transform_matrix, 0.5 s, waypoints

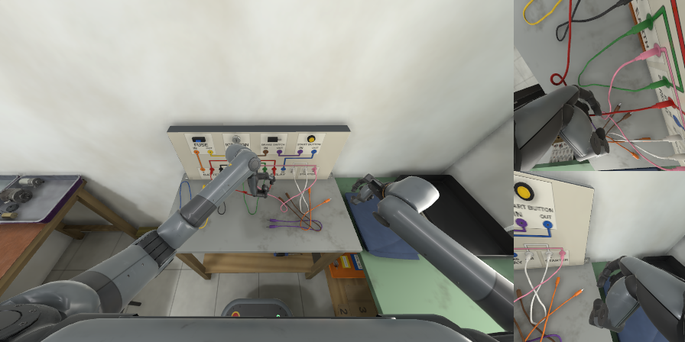R 475 -351 168, 12 35 -93, 82 -56 -11, 11, tips 18 27 107, 26 65 109, 6 44 75, -13 40 67. L 545 -59 125, 13 -87 -47, 32 -42 85, 11, tips 17 -27 108, 26 -65 109, 6 -44 75, -13 -40 67. Base. Head 0 49. Camera 129 0 699, 66 0 -75, 0 -100 0
right matrix: 0.559 0.820 0.119 0.475 0.750 -0.562 0.349 -0.351 0.353 -0.106 -0.930 0.168; gripper: 0.011; thumb: 0.018 0.027 0.107; index: 0.026 0.065 0.109; middle: 0.006 0.044 0.075; ring: -0.013 0.040 0.067
left matrix: 0.940 0.315 0.129 0.545 0.259 -0.417 -0.871 -0.059 -0.221 0.853 -0.473 0.125; gripper: 0.011; thumb: 0.017 -0.027 0.108; index: 0.026 -0.065 0.109; middle: 0.006 -0.044 0.075; ring: -0.013 -0.040 0.067
base: 0.000 0.000 0.000
head: 0.002 0.850

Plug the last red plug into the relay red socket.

right matrix: 0.560 0.820 0.120 0.475 0.750 -0.563 0.348 -0.351 0.353 -0.105 -0.930 0.168; index: 0.025 0.065 0.108; middle: 0.006 0.044 0.076; ring: -0.013 0.040 0.066
left matrix: 0.961 -0.118 -0.249 0.530 -0.264 -0.653 -0.710 0.001 -0.078 0.748 -0.659 0.132; thumb: 0.018 -0.027 0.108; middle: 0.006 -0.043 0.074
head: 0.004 0.851
